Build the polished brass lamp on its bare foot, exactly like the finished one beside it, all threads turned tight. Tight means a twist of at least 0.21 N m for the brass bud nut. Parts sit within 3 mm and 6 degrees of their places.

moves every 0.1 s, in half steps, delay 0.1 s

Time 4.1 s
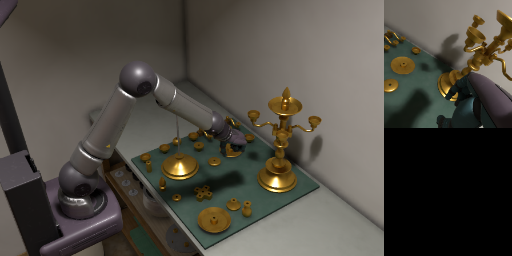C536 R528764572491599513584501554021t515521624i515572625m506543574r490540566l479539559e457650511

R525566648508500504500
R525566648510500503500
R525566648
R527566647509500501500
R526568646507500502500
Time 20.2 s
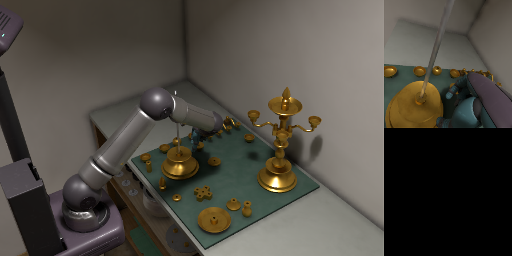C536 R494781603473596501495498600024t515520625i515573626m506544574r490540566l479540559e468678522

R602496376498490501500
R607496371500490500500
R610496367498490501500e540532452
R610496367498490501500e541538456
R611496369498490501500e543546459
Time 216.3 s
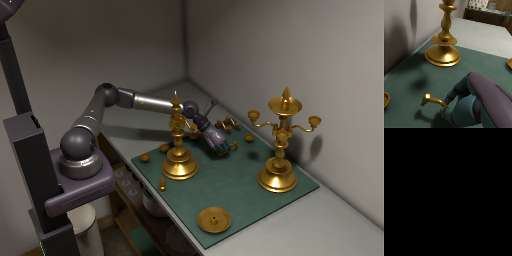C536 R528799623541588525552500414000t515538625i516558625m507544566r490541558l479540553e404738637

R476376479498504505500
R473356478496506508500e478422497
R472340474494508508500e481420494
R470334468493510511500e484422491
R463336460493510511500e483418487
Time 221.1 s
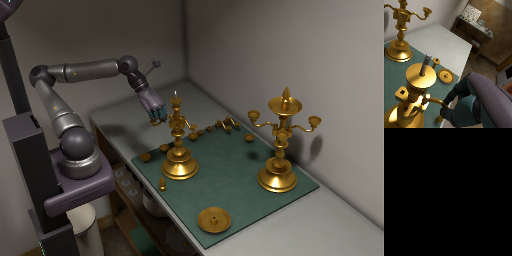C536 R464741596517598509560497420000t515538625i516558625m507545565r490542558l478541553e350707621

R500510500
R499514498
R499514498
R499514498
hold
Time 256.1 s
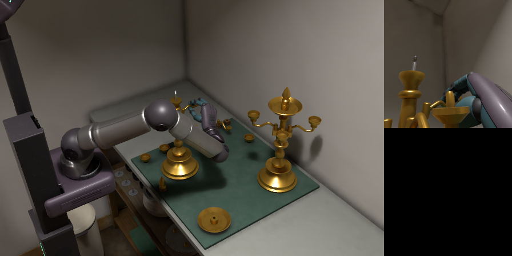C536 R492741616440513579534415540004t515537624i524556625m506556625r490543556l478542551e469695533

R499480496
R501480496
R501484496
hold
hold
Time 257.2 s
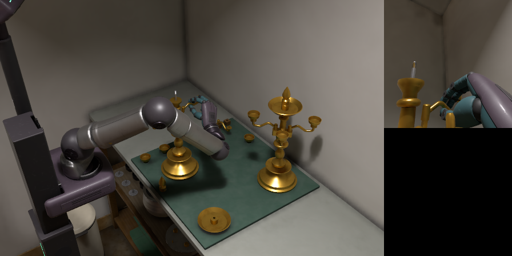C536 R493738616441514579533415540004t515537624i524555625m506556625r490543556l478542551e467692533

R492500503488510485500
R494498502489508487500
hold
R497498499496502495500
hold
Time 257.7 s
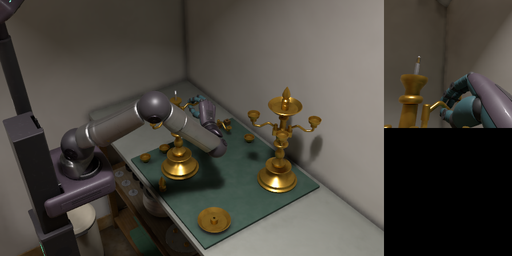C536 R492739616447525581528415545004t515537624i524555625m506556625r490543556l478542551e464686533

hold
hold
R498502501t502510497
R498504501
R498508501
R497508499
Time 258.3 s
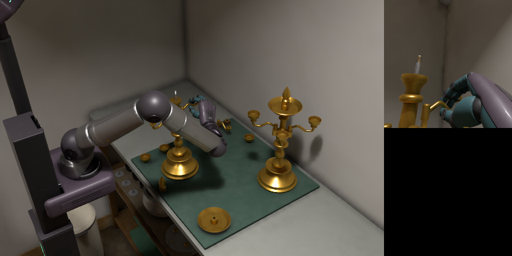C536 R492739616447526581528415545004t515536624i524555625m506556625r490543556l478542551e464686533

R496508499
R496508499
hold
hold
hold
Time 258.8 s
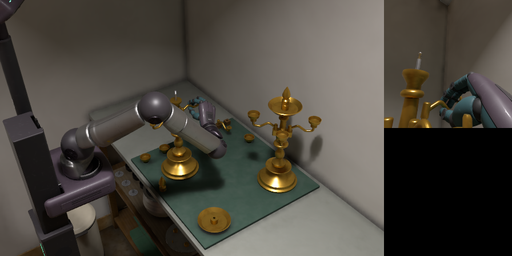C536 R492741616447526581528415545004t516537624i524556625m506556625r490543556l478542551e465687533

hold
R497494499
R500490500
R501486502
R503484503
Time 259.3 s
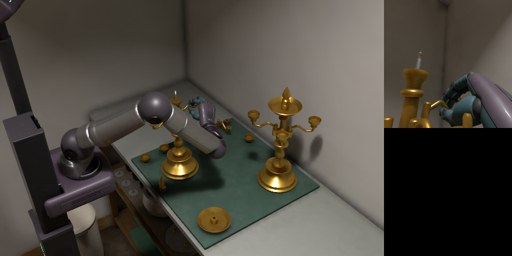C536 R492741616447526581528415545004t516537624i524555625m506556625r490543556l478542551e465687533

hold
hold
hold
hold
R496498499501502497500t500510497i498495498
R496498499500504494500
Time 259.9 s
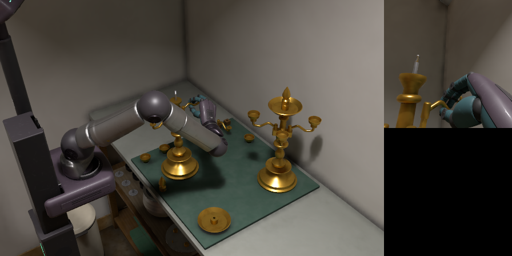C536 R493739617447526581528415545004t516537624i524555625m506556625r490543556l478542551e464686533

R495498498499504490500
R495498498497504486500
R495498498497504486500
R496498499500504487500
hold
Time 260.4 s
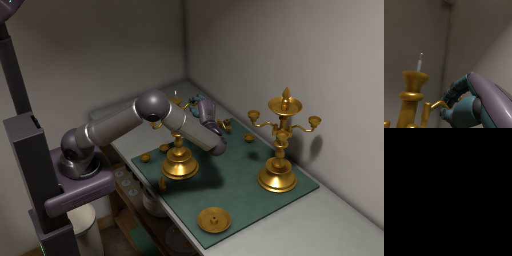C536 R492739617451530582523414545004t515537624i523555625m506556625r490543556l478542551e463685533

hold
hold
hold
R497502499
R497504497e503502508
R497508497
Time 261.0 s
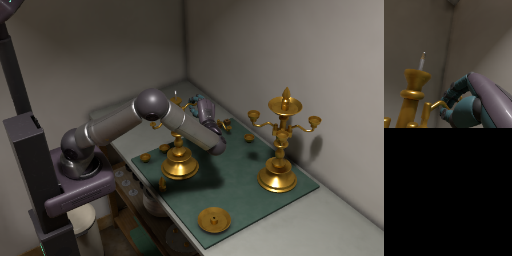C536 R492739617453531583521413545004t515537624i523555625m506556625r490543556l478542551e463684533

R497508499
R496508499
R496506499
hold
R497502499
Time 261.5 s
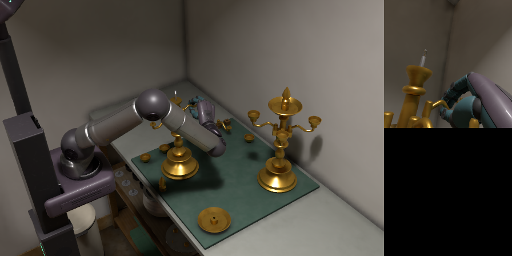C536 R492741617453531583521413545003t515537624i523555625m506556625r490543556l478542551e463685534

R497500499t499509497i500496499
hold
hold
hold
R497498499497498499500
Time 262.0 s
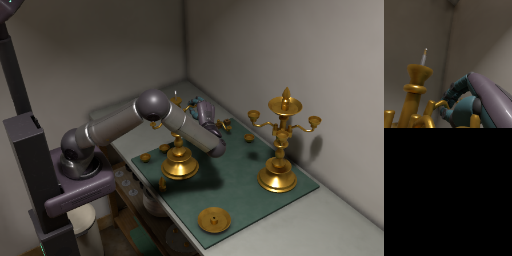C536 R492742617453531583521413545002t514538624i523553624m506556625r490543556l478542551e463685533

R498498501495496498500t502505499m500497499
R498498501494494494500t502504499
R498498501493494492500
R498498501493492492500i500498499m500497499
R498498501493492492500t500499502i501499501m500498501r500497510l501497509
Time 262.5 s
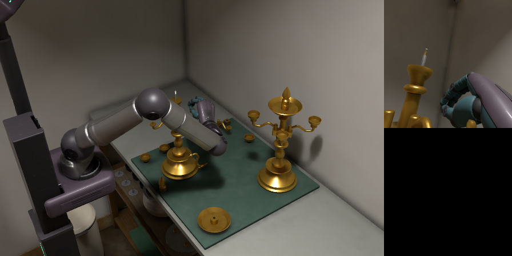C536 R492742617452535581518414548000t515543622i523552624m506553624r490543556l478542551e463684534

R498498501493492492500
R498498501495494493500t500501501i500498501
R497498499495496493500t501503499i499499500m500498499
Rt501508497i499496498m500495498r500501498l500500498
R497498499t501507498i499497499r500500497
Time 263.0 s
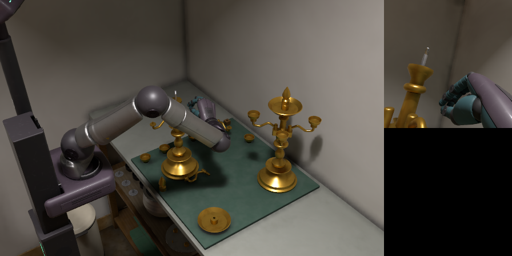C536 R492742617450540577511415552000t515542624i524551626m506552625r490540566l479539560e463683536

Rt501504499i500498499m500497499r500500497l501500497
R500498500t501503499i499499500m500498499r500500498
R510492505t500499500i500502500m500502500r500500499
R524486508498502501500t500492500i500509501m500509500r500500502l500500502
R537478508489504500500t500487500i500513500m500511500l500500503
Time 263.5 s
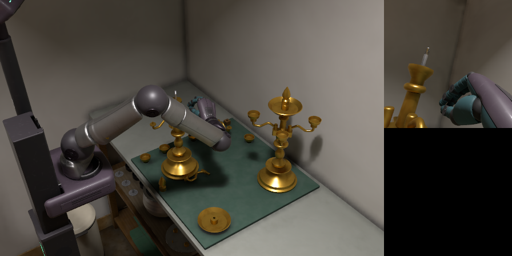C536 R492742617450541576510416553000t515542624i524552625m507552625r490540562l479539556e462683536

R546472505476508498500t500488500i500512500m500512500
R554464498462514494500m500507500r500500502
R559458494449518493500i500502500l500500501
R565454492439520490500
R569452492436520487500
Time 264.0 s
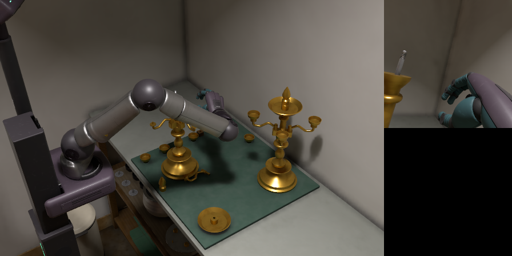C536 R502737617455555571512426566021t515529624i524565625m507565625r490540566l479539559e459678539

R572450493433518484500
R572450493432516482500
R572450493431514480500
R570450494433512479500
R568452495435508479500
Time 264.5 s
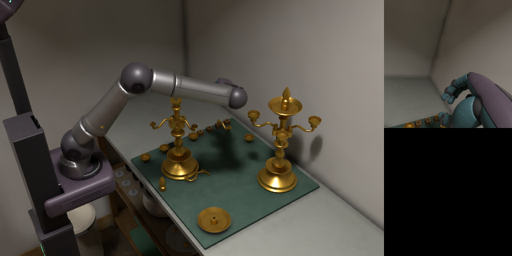C536 R517729615469585543515460590022t515529624i524565625m507565625r490540566l479539560e451669549

R563458497439506479500
R552466498450504484500
R538474499461502486500
R523484498476500492500
hold
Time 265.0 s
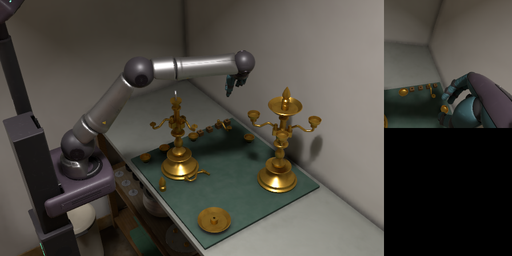C536 R529722613481598508517495598022t515529624i524565625m507565625r490540566l479539560e452671560

hold
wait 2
Ri500501500
Rt500495501i500506501m499496498
Rt500483503i498519503m499485486
Rt500472501i495528501m499477467
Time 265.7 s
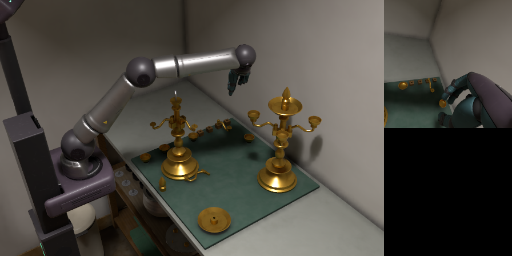C536 R531721613483599503516500599023t515528624i524567626m506565625r490540566l479539560e453672562

Rt500469499i495529498m500483460
Rt500475496i494522495m501494469
Rm501500485
hold
Rm500501496
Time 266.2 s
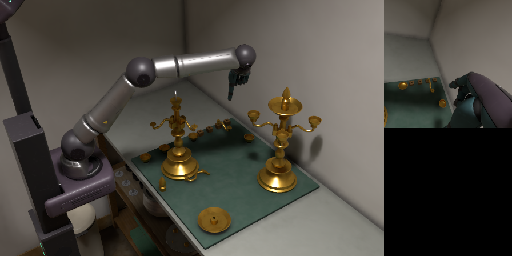C536 R531721613483599503516500599068t515490623i516602625m506543578r490540566l479539560e453672562

hold
hold
hold
R494504483501508502500t500506501i499497500
R487508464502516506500t500517501i499488500
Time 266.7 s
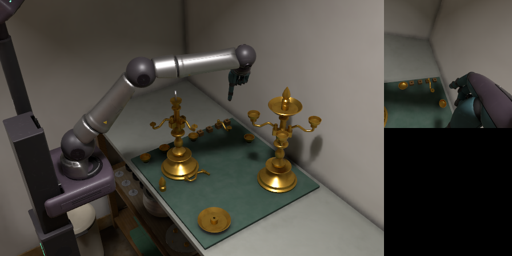C536 R531721613483599503516500599070t515488623i516602625m506544575r490540566l479539560e453672562

R477518436503526509500t500516501
R470522415505536513500t500513500i500493499
R465528402505542515500t500514500i500491499
R464528400505542515500t500514500i500488500
R470526415505536513500t500513500i500488500
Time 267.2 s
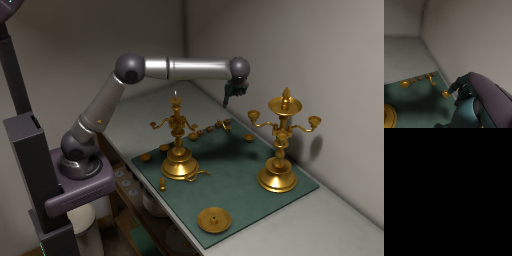C536 R526725600477597509536500593038t515511624i515585625m506544575r490540566l479539560e446665556

R477520436504528511500t500510500i500488500
R486512460t500508500i500488500
Rt500508500i500493500
Rt501505499i501493499m500500499l500500499
Rt500502500i500497500m500500499l500500499
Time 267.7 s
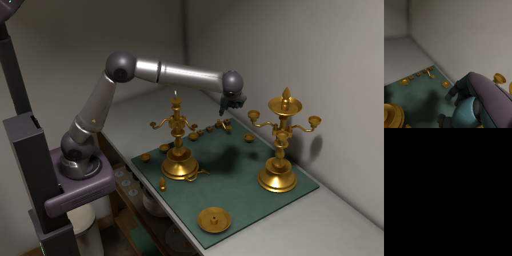C536 R523729590473595515550500587015t515526624i515568625m506543574r490540566l479539560e440661551

Rt501505499i501492499
Rt501515496i502484495m500500497r500500497l500500498
Rt500502499i500497499m500500501r499500500l500500501
R497502499t499495502i498507502r500500501e499504509
R497512499i498510503e499514509
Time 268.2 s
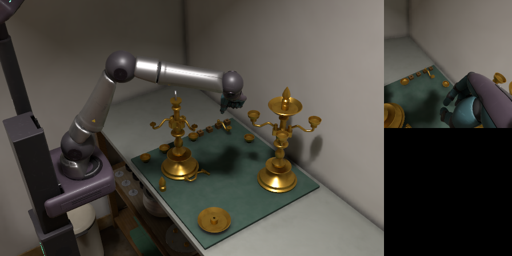C536 R523729589473595515550500587001t516535622i516558623m506543573r490540565l479539559e440661551

R498524501e500526506
R498538501t500499500e499540503
R497550499e500550500
R497560499e500556500
R497568499e502558499
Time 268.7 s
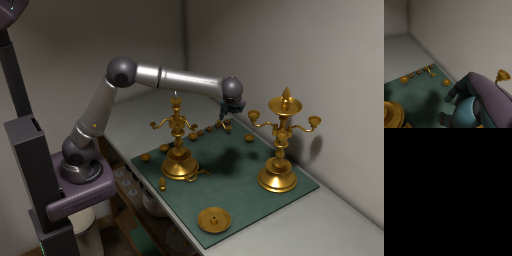C536 R523735590473595515550500587011t515528624i515565625m506544574r490540566l479539560e440666552

R497564499e502558499
R497560499e502558499
R497556499e500558500
R497556499e500558500
R497554499e500558500
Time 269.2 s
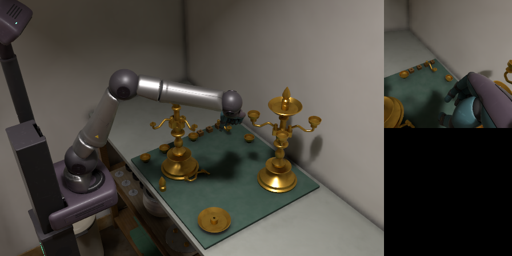C536 R523748589473595515550500587011t515528624i515565625m506544574r490540566l479539560e440677552

R497556499e500558500
R497554499e500558500
R497556499e500558500
R497554499e501558502
R500556500e501558502
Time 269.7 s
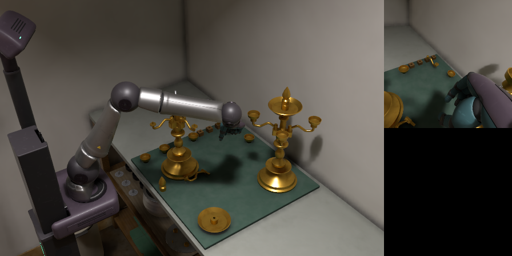C536 R523759589473595515550500587011t515528624i515565625m506544574r490540566l479539560e440689552

R500554500e501556502
R498554501e500556500
R497554499e500556500
R497556499e500556500
R497554499e500556500
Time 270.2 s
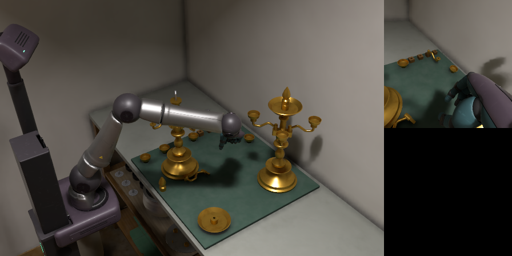C536 R523770590473595515550500587011t515528624i515565625m506544574r490540566l479539560e440700552

R497554499e500556500
R497552499e500556500
R497552499e500556500
R499554498e500556500
R499552498e500556500
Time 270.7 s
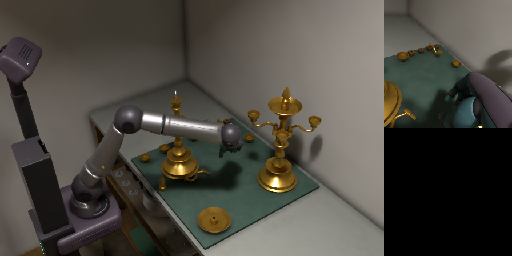C536 R523781589473595515550500587011t515528624i515565625m506544574r490540566l479539560e440711552

R499544498e498554501
R497532499e498546501
R498518501
hold
hold
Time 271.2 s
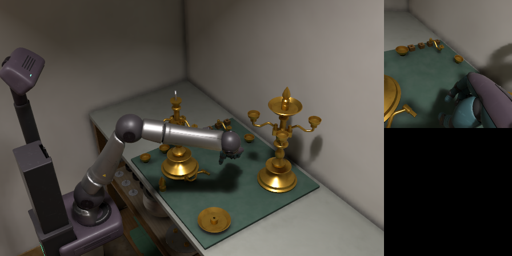C536 R523788589473595515550500587011t515528624i515565625m506544574r490540566l479539560e440720552

hold
R491518499
R485536499
R473558501503504501500
R468570505503506503500
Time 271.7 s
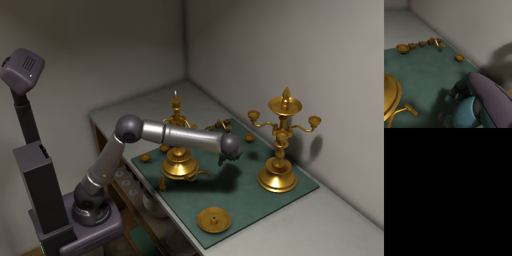C536 R522791590473595515550500587011t515528624i515565625m506544574r490540566l479539560e440721552

R468564511503510503500
R471550519501512504500
R465534521501512502500
R457524522
R452520515500506500500
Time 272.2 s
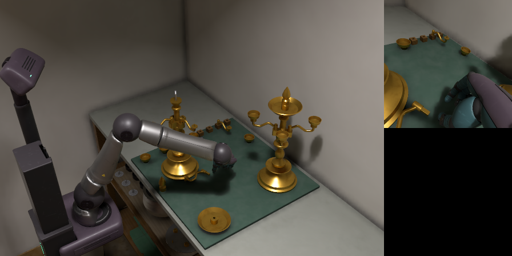C536 R516802592472594519555500583011t515528624i515565625m506544574r490540566l479539560e438719552

R454516508
R467512503
hold
hold
hold
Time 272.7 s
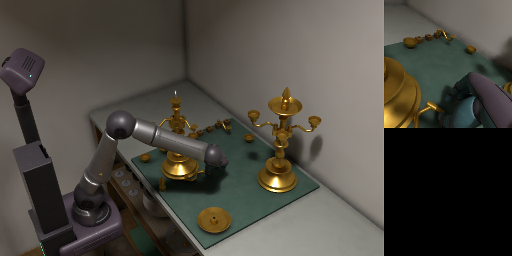C536 R509805594472594519557500582011t515528624i515565625m506544574r490540566l479539560e433716552

hold
R494506500502504499500
R489514500502506499500
R489520500500508500500
R491522499500506500500
R494520500
R496518499
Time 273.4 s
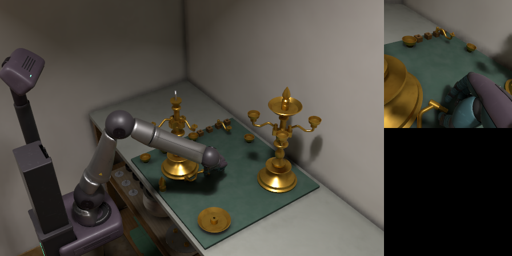C536 R508808594473594520560500580011t515528624i515565625m506544574r490540566l479539560e432716552

R497512499500502500500
hold
hold
hold
R498500501t500505500i501496500
hold
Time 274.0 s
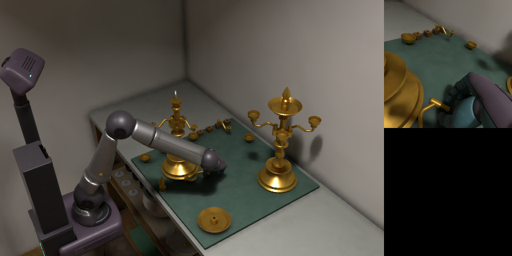C536 R507810594473594521561500579011t515528624i515565625m506544574r490540566l479539560e432716552

Rt500505500i500496500
R499502503t500506499i500496500
Rt499506499i500496500
Ri500495500
Rt499506500i500495500
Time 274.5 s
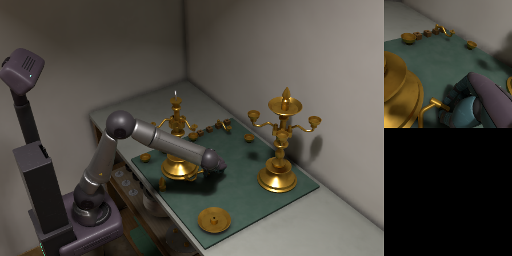C536 R507810594473594521561500579004t516532625i516558625m506543574r490540566l479539560e432716552

Ri501495500
Rt499507500i500501500
R498502501t500509499
Rt500508497i501494498m500500499l500500499
Rt500512495i502488496m500500497r500500497l500500498
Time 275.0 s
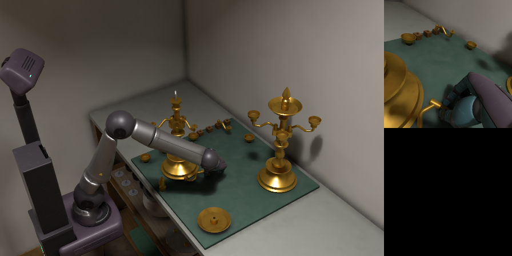C536 R507810594473594520561500579001t516534626i516556626m506543574r490540566l479539560e432716552

Rt500515494i502484495l501500497
Ri502486495m500500497r500500497
Rm500500497r500500497l501501497
Rm500500497r500500497
Rm500500497r500500497l500500498
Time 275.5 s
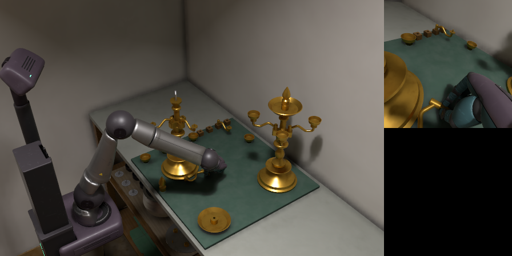C536 R507810595473594521561500579000t516536625i516554626m506544570r490540562l479539556e432716552

Rm500500497r500500497l500500498
hold
Rm500500497r500501498l500501498
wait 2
R504500494m500501498r499501498l500501499
R511500490
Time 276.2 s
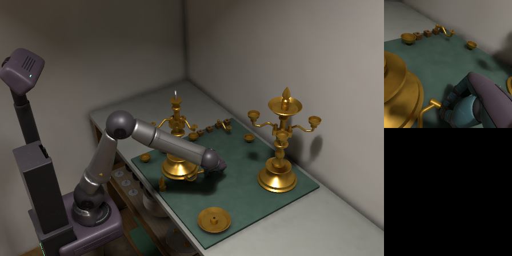C536 R507810595473594521561500579000t516536625i516553626m506544565r491541558l479541552e432716552

R519500483500496500500
R524500477500492500500t500515495r500502499l500500499
R525500474500484500500
R526500472500478500500t500513496i502488496
R529500468502470499500t500514495i502487495
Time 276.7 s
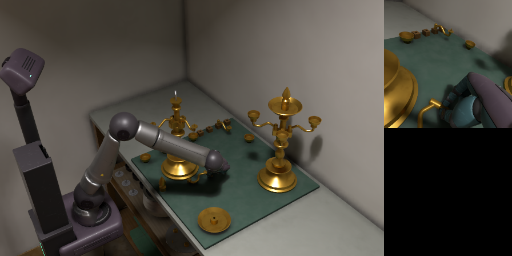C536 R511810592472594520558500582000t516536625i516554626m506545563r490543556l478542551e436718552

R532500465502462499500t500512496i502489496
R535500462500458500500t500514496i502487495
R537500461500454500500
R537500461500454500500
R535500462500454500500t500514495
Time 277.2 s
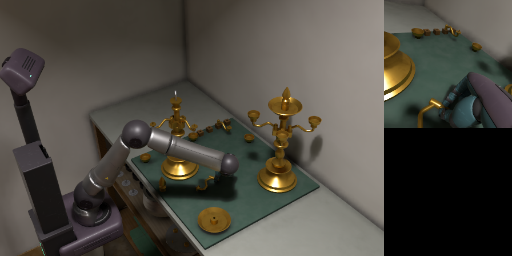C536 R517810585468594513537500593000t516536625i516554626m506545563r490543556l478541551e447725549

R532500463500458500500
R527500467500464500500
R521500476500472500500
R515500482500480500500
R509500488500486500500
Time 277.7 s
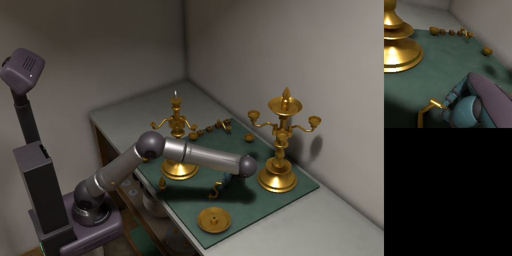C536 R523810578466594504510500599000t516536625i516554626m506545563r490543556l478541551e458736547

hold
Rt500512496i502488495
Rt500513496i502487495
Rt500514496i503486495
hold
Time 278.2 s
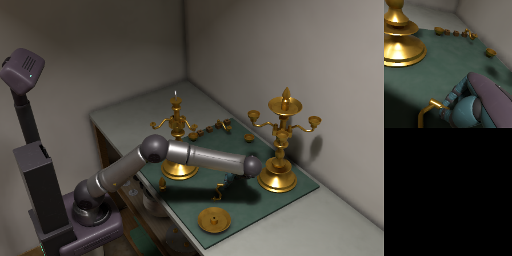C536 R525810577466594502504500600000t516536625i516554626m506545563r490543556l478541551e460738546

Rt500510497i502489496
Rt500503499i500496498
Rt500498500i499501500
Rt500496500i499503500
Rt500494500i499504500
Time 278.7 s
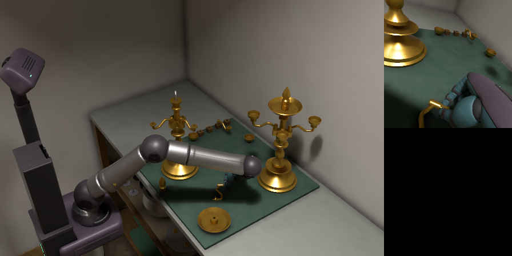C536 R525810577466594502504500600000t516536625i517555626m506545563r490543556l478541551e460738546

Rt499490500i498510499m500500502r500498504l500499504
Rt499490500i498511499m500499507l500499503
Rt498491500i498510499m500499505r500498507l501498505
Rt498493500i499502500m500498505r500500504l500500503
Ri500498501m500499504r500500504l500500503
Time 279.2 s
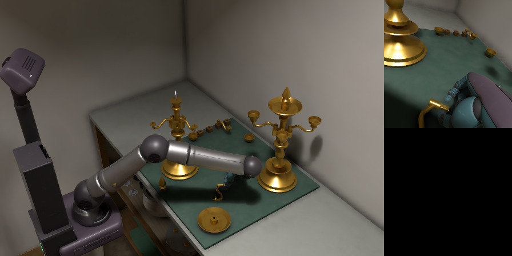C536 R525810577466594502504500600013t516527624i515567625m506544568r490541560l478540554e460738546

Rt498497500l500500502
Rt500504499i501496499m500501504r500499503l501499503
Rt501517497i502486496m500501500r500499500l501500500
Rt502525493i503479492m500500497r500500497l501501498
Rt502521493i503482493r500500497l501500497
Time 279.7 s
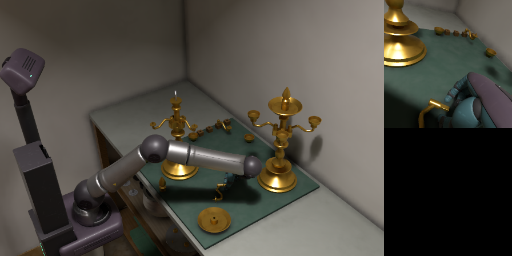C536 R525810576466594502504500600009t515529623i516562624m507543573r490540565l479539559e460738546

Rt501510497i501492497m500500497r500500497l501500498
Rt500500501i500500501m500500497r500500497l500500498
Rt500494502i499506502m500500497l500500498
Rt500494502i499506502m500500497r500501498l500500498
R498498501501500496500t500498501i499503501m500501500r500501500l500501500
